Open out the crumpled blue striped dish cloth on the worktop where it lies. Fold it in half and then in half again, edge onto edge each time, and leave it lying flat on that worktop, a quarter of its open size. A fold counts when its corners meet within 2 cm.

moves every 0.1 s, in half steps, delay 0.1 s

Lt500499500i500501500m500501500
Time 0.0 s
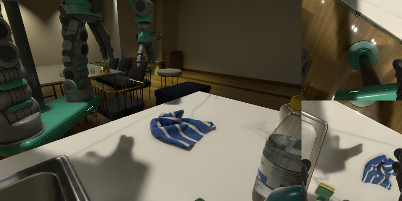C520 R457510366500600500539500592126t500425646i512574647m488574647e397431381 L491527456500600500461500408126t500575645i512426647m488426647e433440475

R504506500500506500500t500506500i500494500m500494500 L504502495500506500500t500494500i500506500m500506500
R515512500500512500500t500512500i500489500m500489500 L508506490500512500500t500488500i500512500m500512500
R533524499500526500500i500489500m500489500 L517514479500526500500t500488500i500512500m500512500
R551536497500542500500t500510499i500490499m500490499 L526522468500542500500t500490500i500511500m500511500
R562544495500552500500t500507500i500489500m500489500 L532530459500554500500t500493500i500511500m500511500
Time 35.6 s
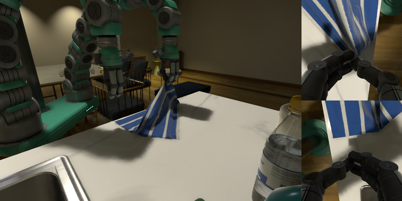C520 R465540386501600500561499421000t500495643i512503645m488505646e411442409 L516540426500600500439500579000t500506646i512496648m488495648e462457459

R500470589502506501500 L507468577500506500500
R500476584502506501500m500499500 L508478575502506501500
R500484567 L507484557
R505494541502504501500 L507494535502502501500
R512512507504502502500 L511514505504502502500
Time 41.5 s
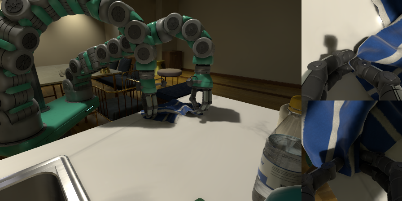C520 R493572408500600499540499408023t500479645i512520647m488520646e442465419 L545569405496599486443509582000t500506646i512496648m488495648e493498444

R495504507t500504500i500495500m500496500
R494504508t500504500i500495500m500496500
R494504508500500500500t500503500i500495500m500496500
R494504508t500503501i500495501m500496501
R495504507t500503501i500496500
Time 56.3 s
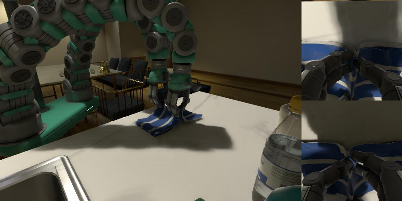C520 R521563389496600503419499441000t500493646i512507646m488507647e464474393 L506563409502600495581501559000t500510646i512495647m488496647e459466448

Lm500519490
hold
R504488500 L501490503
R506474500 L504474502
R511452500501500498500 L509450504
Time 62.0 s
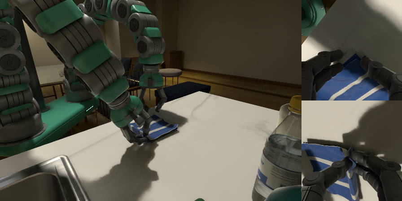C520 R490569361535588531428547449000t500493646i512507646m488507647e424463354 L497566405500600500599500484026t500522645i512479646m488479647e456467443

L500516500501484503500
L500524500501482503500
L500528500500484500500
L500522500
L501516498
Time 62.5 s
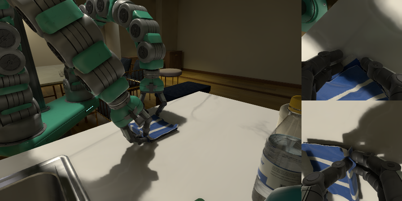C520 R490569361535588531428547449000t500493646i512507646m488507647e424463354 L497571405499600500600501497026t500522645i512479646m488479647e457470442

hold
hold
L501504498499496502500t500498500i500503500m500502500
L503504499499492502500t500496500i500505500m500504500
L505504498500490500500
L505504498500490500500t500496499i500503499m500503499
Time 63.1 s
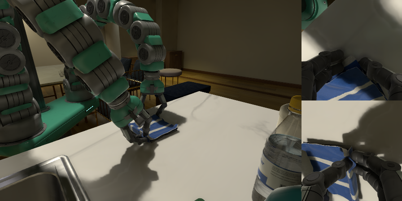C520 R490569361535588531428547449000t500493646i512507646m488507647e424463354 L498572405499600500600501499022t500520645i512481646m488481646e458470442

L503504497500490500500t500488496i500510497m500510497
L503504499500490500500t500482492i500515494m500515495
Lt500486494i500511496m500511496
L502500501t500494499i500505499m500506499
Lt500502503i500499502m500501501
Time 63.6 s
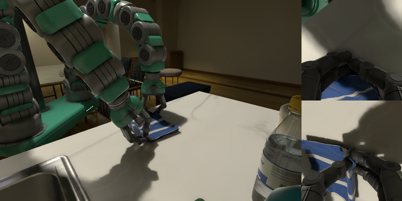C520 R490569361535588531428547449000t500493646i512507646m488507647e424463354 L498572404499600500600501507000t500505640i512494643m488492643e458471441

Lt500504503i500497502m500499501
Lt500504503i500497502m500499501
Lt500504502m500499501
Lt500503502i500498502m500498502
Lt500503501i500498501
hold
L500496500t500502501m500498501
L500490500i500499501
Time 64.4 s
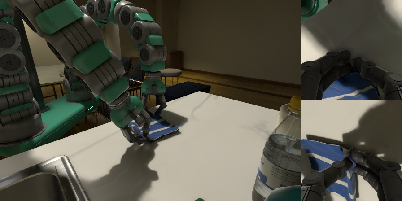C520 R490569361535588531428547449000t500493646i512507646m488507647e424463354 L499572404499600500600501507003t500511644i512490646m488491645e458471441

L500480500t500501501m500498501
L500472500
L500470500t500506501i500494500m500494501
L500476500
L498486499i500495500m500495500
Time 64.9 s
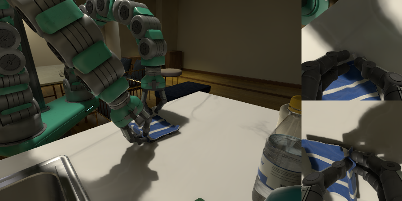C520 R490569361535588531428547449000t500493646i512507646m488507647e424463354 L499566404499600499600501507010t500514645i512487646m488487647e457468442

L497494501
hold
hold
Lm500499500
L503504499500506500500t500503500i500497500m500497500
L504508500500512500500
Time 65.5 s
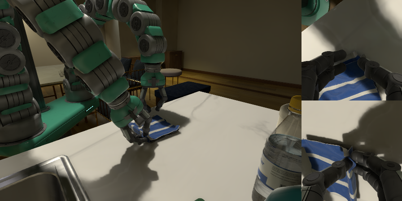C520 R490569361535588531428547449000t500493646i512507646m488507647e424463354 L498565404499600500600501507017t500518646i512484646m488484646e457467442

L506514500500518500500
L506518500500522500500
L504522502502520501500m500499500
L502524501500514500500
L500524500
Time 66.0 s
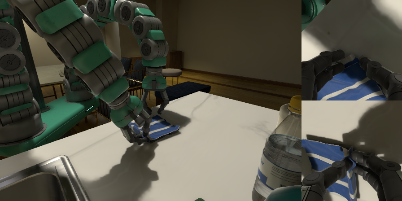C520 R490569361535588531428547449000t500493646i512507646m488507647e424463354 L500569405499600501600501491022t500521646i512481647m488481646e459470442

L500520500500502500500
hold
hold
Lm500509500
Lm500508501
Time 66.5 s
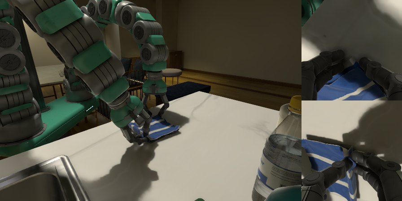C520 R490569361535588531428547449000t500493646i512507646m488507647e424463354 L500572405499600500599501489021t500520645i512481647m488482646e459471441

Lm500508501
Lm500506500
hold
Lm500503500
hold
hold
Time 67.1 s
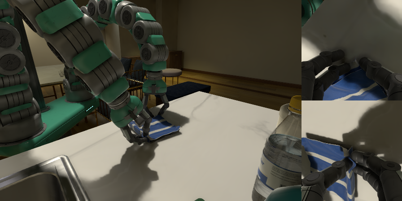C520 R490569361535588531428547449000t500493646i512507646m488507647e424463354 L500572405499600500599501489016t500520645i512481647m488492647e459471441

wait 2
L500498500
L500488500
L501474498
L500464500
L500466500
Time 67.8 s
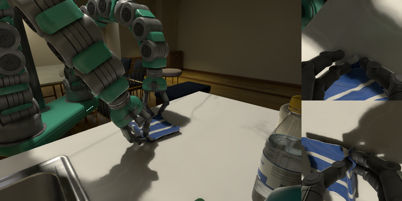C520 R490569361535588531428547449000t500493646i512507646m488507647e424463354 L500568404499600500599501489017t500521646i512481647m488492647e459470442

L500474500
L501486498
hold
hold
hold
L502504501m500488500
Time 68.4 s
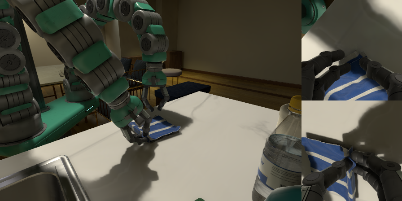C520 R490569361535588531428547449000t500493646i512507646m488507647e424463354 L500564404499600500599501489017t500521646i512481647m488492647e458468442

L504510500500498500500
L504518500m500490500
L505522498500496500500
L504526500
L503528499
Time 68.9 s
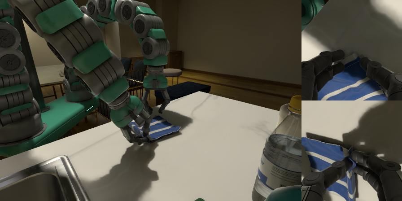C520 R490569361535588531428547449000t500493646i512507646m488507647e424463354 L501568404499600500600501491022t500521646i512481647m488481647e459470441

L500526500
L500520500
L499512502
hold
hold
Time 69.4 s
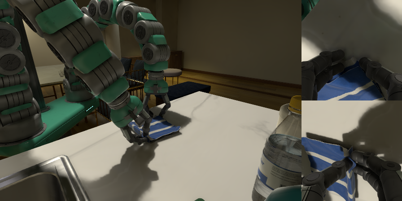C520 R490569361535588531428547449000t500493646i512507646m488507647e424463354 L501572404499600500600501491022t500520645i512481647m488481647e460472441

Lm500509500
hold
Lm500509500
Lm500506500
hold
hold
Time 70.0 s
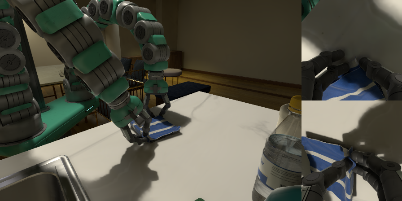C520 R490569361535588531428547449000t500493646i512507646m488507647e424463354 L501572404499600500600501491017t500520645i512481647m488491647e460472441

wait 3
L500500500
L500492500
L496476498
L494464498
L493460497
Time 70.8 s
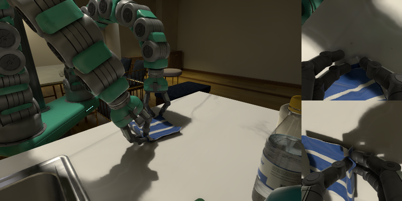C520 R490569361535588531428547449000t500493646i512507646m488507647e424463354 L501567404499600500600501491017t500521646i512481647m488492647e459470441

L495466496
L498480495
hold
hold
hold
Rt500522487i500486493m500482491 L487498490500492500500t500502500i500497500m500486500
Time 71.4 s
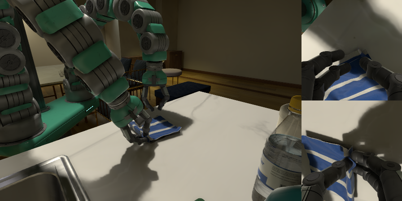C520 R490569361535588531428547449000t500493646i512507646m488507647e424463354 L500563403499600500600501491017t500521646i512481647m488492647e458468441

R498500499499500502500t500506494i500498497m500496496 L472498480498486499500t500505500i500494500m500483500
R497498497498500506500t500488499i500513500m500512499 L449498462497476497500
R497498497495500507500t500481500i500518501m500518500 L433498448497466497500
R497500497495500507500t500478501i500519501m500520500 L419498440496462498500
R494500498495500507500t500487501i500511501m500512500 L416500442496462498500
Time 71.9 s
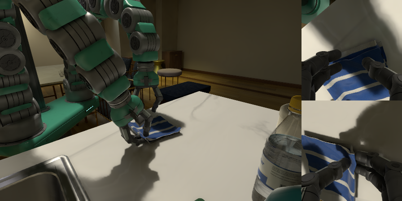C520 R490569361532590529426543448020t500481645i512519646m488518646e426462357 L489562394501600499599499511032t500526646i512475647m488476647e447465436

R494498498494500508500t500496500i500504500m500504500 L423502445496464498500
R494498498494500510500 L436504450496470498500
R493500495489500517500 L457510467496480498500
R492502492485500522500 L480514485497490501500
R492502492480498527500 L493520497499496502500
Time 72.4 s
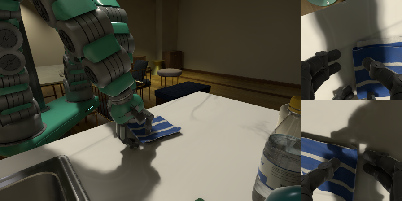C520 R488569359522595522422531445035t500473645i512526646m488525647e432460367 L473564382504600496593498536033t500526646i512475647m488475647e436464429

R492504494480498527500 L498522499
R495506496481500525500 L500524500
R496506498485500522500 L500526500
R498506499489500517500 L500522500
R496506498493500512500 L500514500
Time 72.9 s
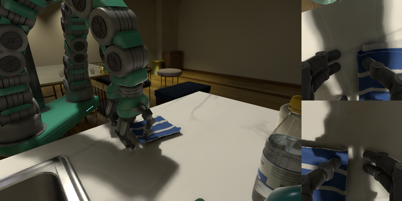C520 R486570358501600506419505441035t500473645i512526646m488525647e442463381 L472570382503600496593499537033t500526646i512475647m488475647e437467427

L500506500
hold
hold
R502488501 L500488500
R500472500 L500474500
